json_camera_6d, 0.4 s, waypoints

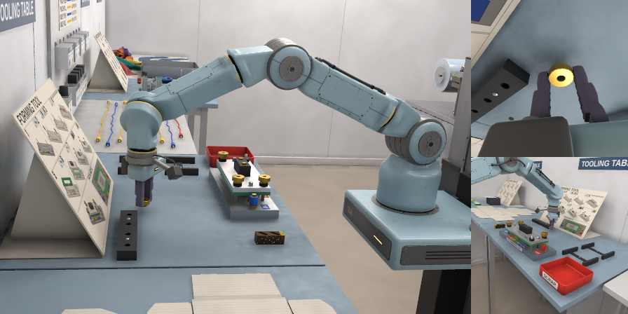R -210 96 1247, -7 96 27, 34 -23 91, 26. Base. Camera 480, 7 -96 -27
{"arm": {"position": [-0.210, 0.096, 1.247], "rotation": [-0.938, -0.154, 0.311, 0.340, -0.234, 0.911], "gripper": 0.026}, "base": [0.000, 0.000, 0.000]}

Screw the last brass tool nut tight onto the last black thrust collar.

{"arm": {"position": [-0.166, 0.034, 1.275], "rotation": [-0.989, -0.021, -0.149, -0.137, -0.282, 0.949], "gripper": 0.000}, "base": [0.000, 0.000, 0.000]}
